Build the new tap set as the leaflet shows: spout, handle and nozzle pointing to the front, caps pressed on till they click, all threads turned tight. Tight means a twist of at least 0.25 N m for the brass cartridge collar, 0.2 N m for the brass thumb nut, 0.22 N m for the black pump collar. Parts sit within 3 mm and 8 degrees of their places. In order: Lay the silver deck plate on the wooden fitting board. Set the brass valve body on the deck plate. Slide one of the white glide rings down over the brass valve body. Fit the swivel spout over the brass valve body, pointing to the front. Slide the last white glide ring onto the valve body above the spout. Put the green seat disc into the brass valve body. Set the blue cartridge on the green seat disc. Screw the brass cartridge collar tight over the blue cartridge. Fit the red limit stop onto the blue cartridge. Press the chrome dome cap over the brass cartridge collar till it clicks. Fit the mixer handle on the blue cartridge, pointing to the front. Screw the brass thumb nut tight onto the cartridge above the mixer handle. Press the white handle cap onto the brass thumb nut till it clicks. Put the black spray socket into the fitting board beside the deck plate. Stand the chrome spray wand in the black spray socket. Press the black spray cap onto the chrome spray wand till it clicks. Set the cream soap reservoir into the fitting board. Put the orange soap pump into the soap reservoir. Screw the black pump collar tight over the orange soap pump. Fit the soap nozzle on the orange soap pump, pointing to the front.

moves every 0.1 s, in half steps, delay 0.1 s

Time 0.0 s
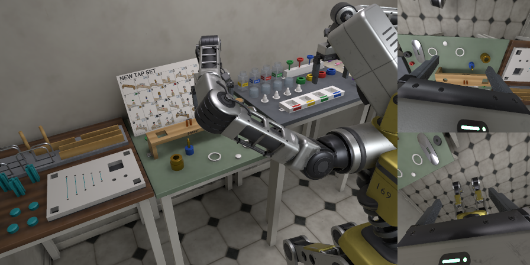C535 R606610475500600500597500524110e676569466 L502621459500600500403500476110e503583389

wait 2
L499500498
L497500495502498499500
L494498491503496497500
L491498488503494497500e498504484
L488500487503492497500e499502482
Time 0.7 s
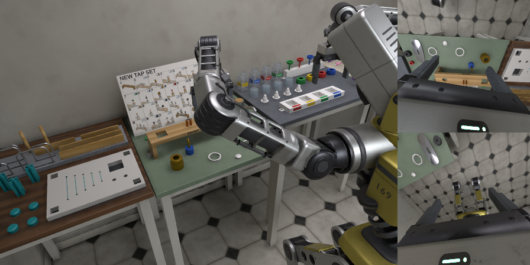C535 R606610475500600500597500524110e676569466 L502621458501600501403501475110e502584387

L487500483505490495500e498508478
L487502481504490493500e495512474
L486502479506490492500e495516472
L486504477506490492500e494518469
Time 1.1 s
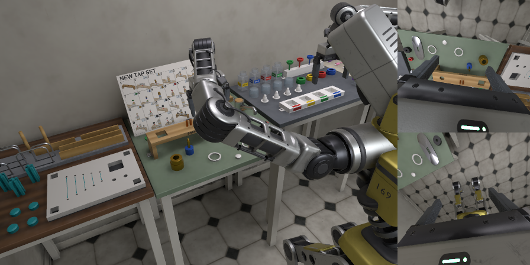C535 R606610476500600500597500524110e676569466 L499621454505600504405506469110e502586383

L487506476508488490500e493522467
L487508476508488490500e491526467
L490510478509488487500e492530469
L492514479508490485500e492532471
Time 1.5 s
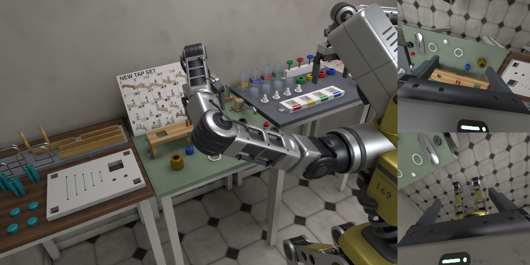C535 R606610475500600500597500524110e676569466 L496622450511599511409514461110e500591376

L497516482508490483500e491536473
L501518487508490483500e489540476
L504520491510492483500e490544478
L509520495509496481500e490546484
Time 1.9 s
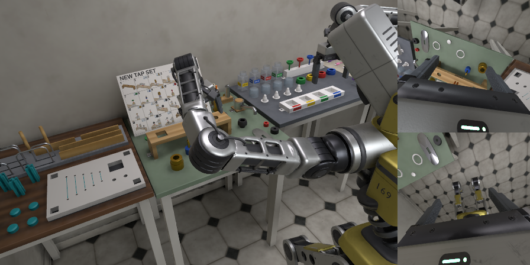C535 R606610475500600500597500524110e676569466 L495626446521596519415528456110e498599370

L515520502509498481500e489548490
L521520507507500481500e487548499
L526518512507502479500e487548506
L530516519507504479500e488546509
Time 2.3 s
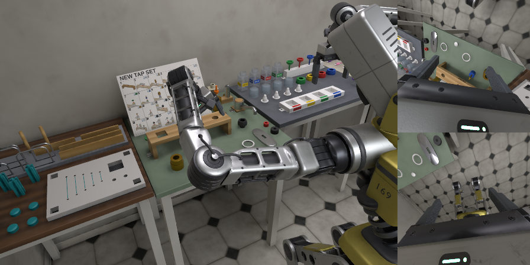C535 R606610476500600500597500524110e676569466 L498630446534590526421542457110e496609368

L533516524507506481500e488546516
L538516527504508484500e486542526
L541514528503510487500e487536535
L542514532501512489500e488530540
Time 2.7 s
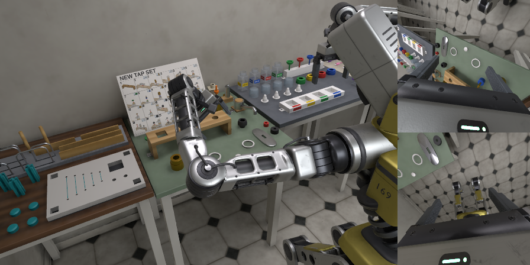C535 R606610475500600500597500524110e676569466 L505633451547583528426555462110e493618371

L542512534498514494500e490528546
Re501496502 L543510536497514497500e491516552
Re501502502 L543510536496514499500e494506553
L545506536493516504500e496500561
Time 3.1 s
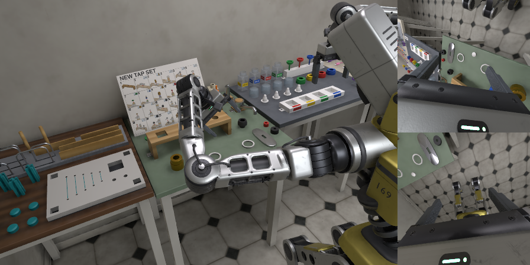C535 R606610475500600500597500524110e676568466 L514636458554581523425559469110e491624381

Re501498502 L544502534492516510500e498490561
Re501500502 L539502529493514512500e500482554
L536498527493512514500e505474548
L533494524494512516500e506468544
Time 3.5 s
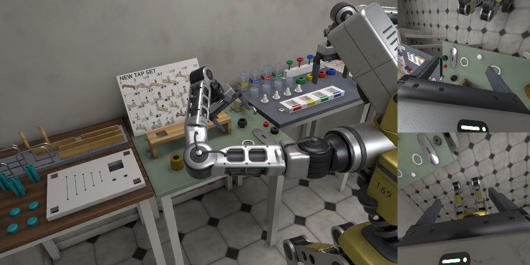C535 R606610475500600500597500524110e676569466 L524637465551585512419553475110e490622393

L529490521495510520500e508468544
L523490517495508520500e510460537
L518490514496506522500e511460534
L514488513496504522500e514456527
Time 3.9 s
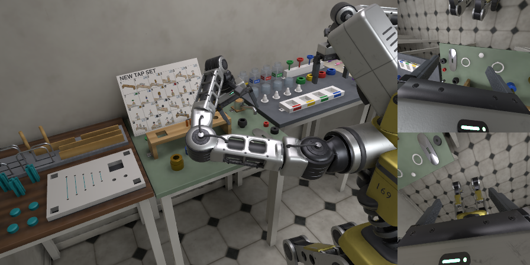C535 R606610476500600500597500524110e676569466 L530636469540592505411540479110e492615403

L509488510496502522500e514454523
L504486507497500521500e515456517
L502486506497500521500e516458512
L499486504497500521500e515460510
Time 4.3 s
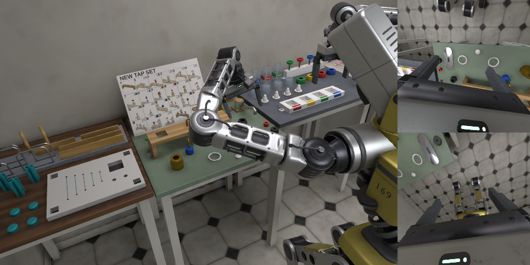C535 R606610475500600500597500524110e676569466 L532633472524597501405524480110e495605408

L497484503499498519500e515464508
L496486501498498517500e513468503
L494488500500498515500e513472503
L494488502500498515500e511476501
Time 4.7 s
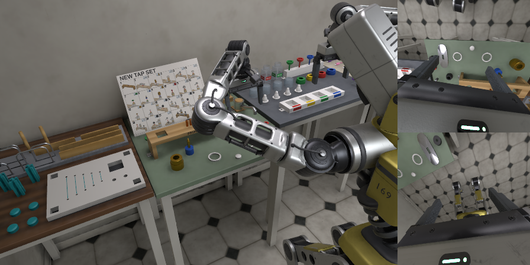C535 R606610475500600500597500524110e676569466 L531630472510599500403510479110e498597409

L496490499499496511500e510478499
L496492499500498508500e508484500
L496494501502498506500e504490499
Le502494499
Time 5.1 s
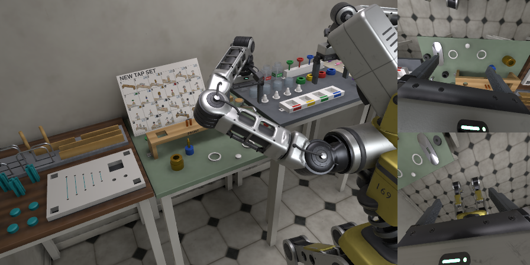C535 R606610476500600500597500524110e676569466 L530627472501600500403501477110e500593409

hold
hold
hold
B500500502
B501500507
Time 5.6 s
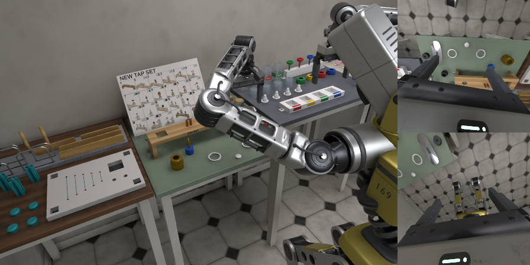C535 R606610475500600500597500524110e676569466 L530627472500600500403500476110e500592409

B502500515
B502500523
L499500498 B503500531
B504500539
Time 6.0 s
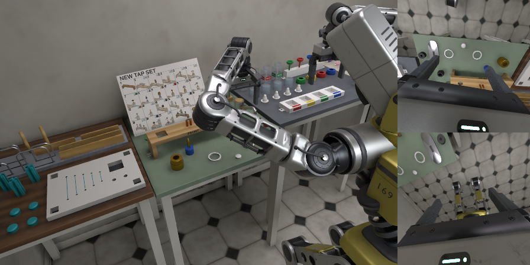C535 R601610475500600500596500529110e673569469 L526627468500600500404500471110e500592405

R498500501 L498500499 B505500546
B505500553
B506501559
R499500498 B506501565
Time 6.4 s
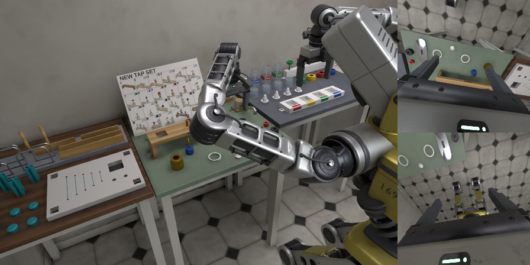C535 R589610474500600500591500542110e662569477 L515627455500600500409500458110e498592390

B507500569
B507500573
B508501577
L499500498 B508501581
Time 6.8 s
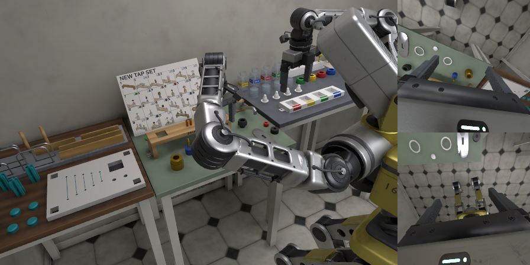C535 R572610468500600500580500560110e642569486 L503627434500600501420500440110e500592368

B508500583
R500500500 B508500584
L502500499498500501500 B509501584
L500500500 B509501583
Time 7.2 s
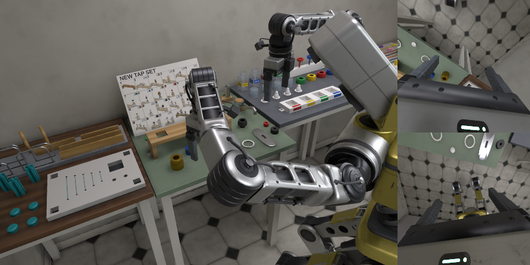C535 R553610456500600500562500578110e617569491 L495627407500600501438500422110e509592342

B509501582
B508500581
B508500579
B507501575
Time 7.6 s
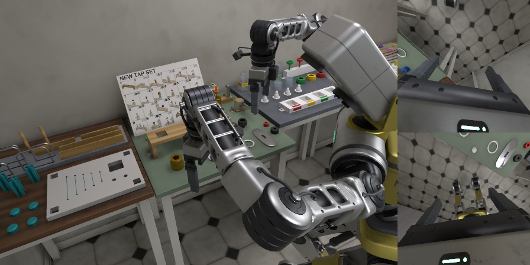C535 R538610441500600500541500591110e592569491 L494627379500600500459500409110e523592319

B507501571
B506501566
B506500561
B506500554
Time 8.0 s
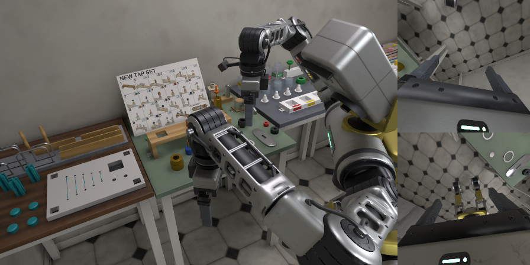C535 R529610425500600500522500598110e570569485 L498627355500600500478500402110e540592303

B505500548
R501500502 L499500502 B504500541
B503500534
B503500526
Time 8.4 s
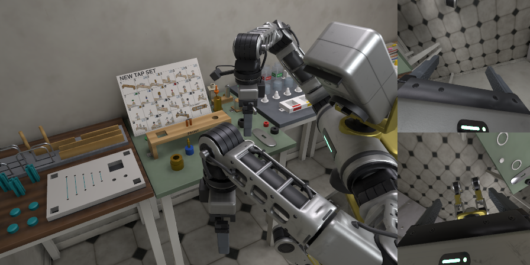C535 R524610414500600500508500600110e556569478 L504627341500600500492500400110e553592294

B502500518
L499500502 B501500510
R501500502 B502500500
B506500484
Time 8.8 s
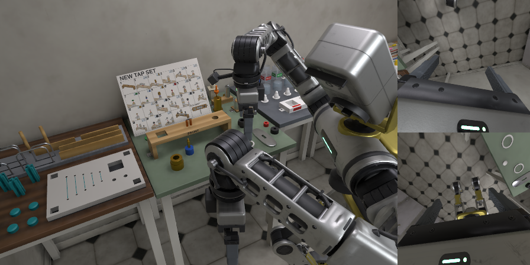C535 R523610410500600500503500600110e551569475 L506627336500600500497500400110e558592291

B514500466
B521499450
R497502503 L497502503 B525499440
L499500502500502500500 B526498436
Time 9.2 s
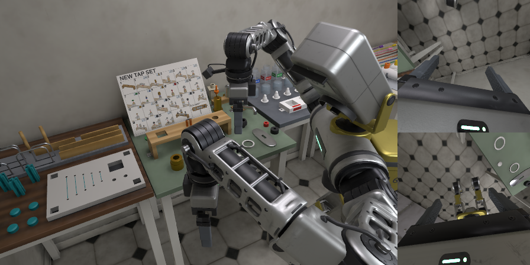C535 R518610420500600500514500599110e553569480 L492627349500600500486500401110e543592296

B525499440
L500500500 B521499450
B514499465
L501500498 B507499483
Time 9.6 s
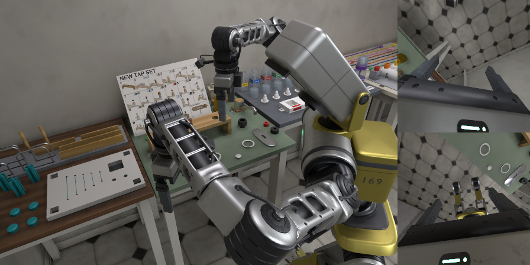C535 R512610436500600500531500595110e557569490 L475627370500600500469500405110e515592311

hold
R501498496 L501500496
L501500498500498500500
hold
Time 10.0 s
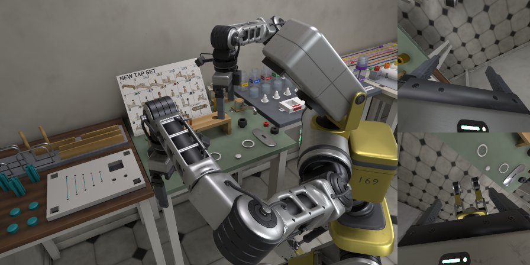C535 R512610438500600500532500595110e558569492 L474627372500600500467500406110e511592314

hold
hold
B501500503
B504500512
B509500528
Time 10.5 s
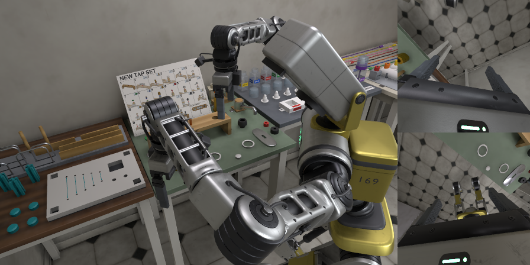C535 R512610437500600500532500595110e557569492 L474627371500600500469500405110e511592313

L499500498 B515501544
B520501557
R497500497 L499502498 B523501565
R499500498 L499502498 B524501569
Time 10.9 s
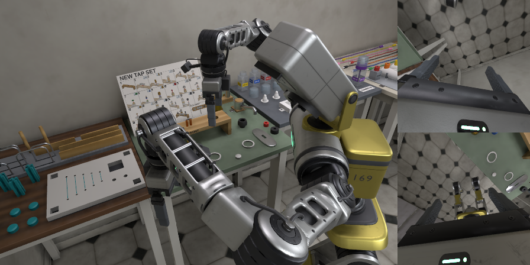C535 R501610428500600500518500598110e542569489 L473627357500600500482500402110e517592306

B523502569
B521502564
B518501555
B514500542
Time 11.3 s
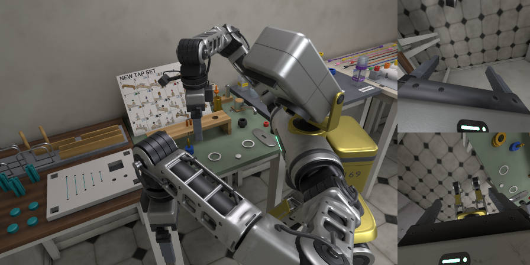C535 R490610411500600500498500600110e516569479 L476627336500600500502500400110e529592295

L501498502 B509500526
L501498502
R501500502 L499498502 B501500496
B501500485
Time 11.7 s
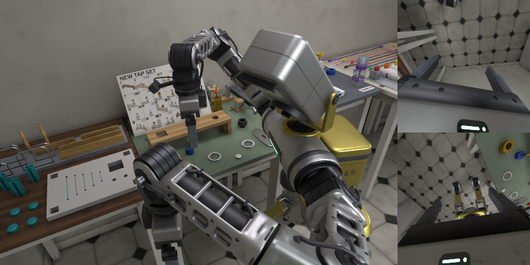C535 R486610406500600500492500600110e506569473 L478627330500600500508500400110e535592291

B503500476
L499502502 B504500468
R501500502 B506500459
B507500451
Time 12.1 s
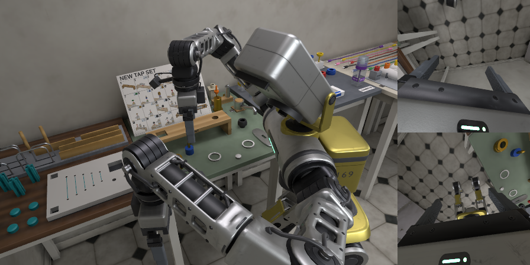C535 R485610412500600500500500600110e510569478 L470627338500600500500500400110e526592294

B508500444
B508499438
B509499432
R499500502 L499500502 B510499426
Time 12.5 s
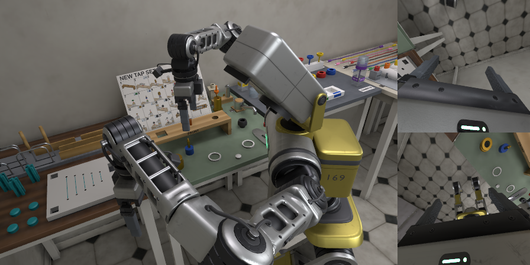C535 R484610428500600500517500599110e519569487 L456627357500600500483500401110e505592303

B511500422
B511499420
B511499418
B511499417
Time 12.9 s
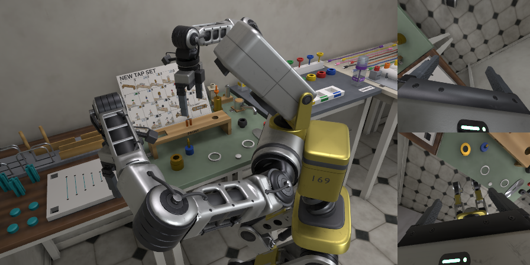C535 R486610448500600500539500592110e533569497 L443627386500600500461500408110e478592321

B511499418
B510499420
R502500499 B510499422
B510500425
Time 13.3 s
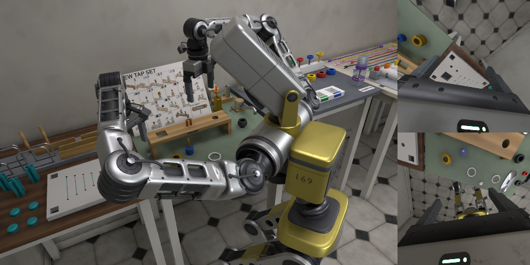C535 R494610468500600500561500580110e552569504 L436627418500600500440500420110e455592347

B510500430
B509499435
B508499441
R500500500 B506500449
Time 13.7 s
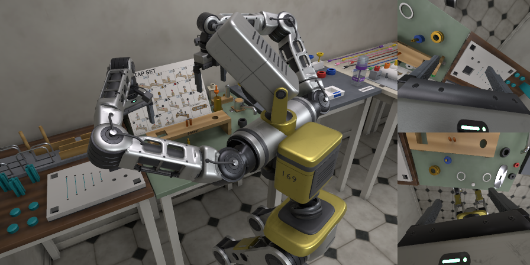C535 R503610483500600500576500565110e568569506 L437627445500600500425500434110e441592373

L499500498 B505500457
B505500465
B504500473
L499500498 B502500483
